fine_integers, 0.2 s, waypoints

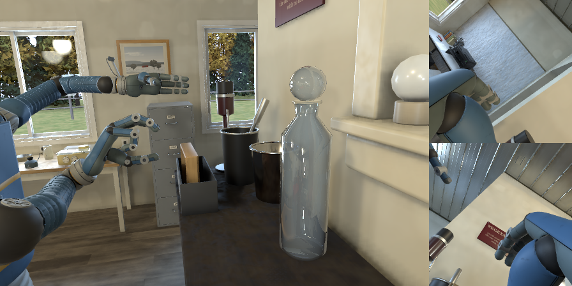R 660 -29 194, 100 1 -9, 9 0 100, 74, tips 26 24 198, 42 124 200, 11 125 200, -18 65 107. L 745 321 392, 71 -70 -9, -70 -71 0, 154, tips 26 17 196, 37 -167 199, 7 -168 200, -22 -169 194. Camera 721 -974 389, 16 96 -22, 98 -17 -4
66037,-2862,19444,12662,12883,11731,7442,2624,2418,19780,4176,12440,19961,1123,12460,19953,-1832,6451,10659,74534,32144,39161,18522,-7655,16933,15360,2639,1728,19639,3710,-16703,19851,702,-16764,19956,-2208,-16859,19365

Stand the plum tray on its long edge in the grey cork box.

62501,-2837,22171,13703,13891,11017,8959,2608,1682,19772,4175,13224,19955,1119,13324,19943,-1831,6451,10671,74582,32151,39129,18535,-7655,16938,15360,2638,1727,19639,3711,-16702,19851,702,-16764,19956,-2209,-16859,19365
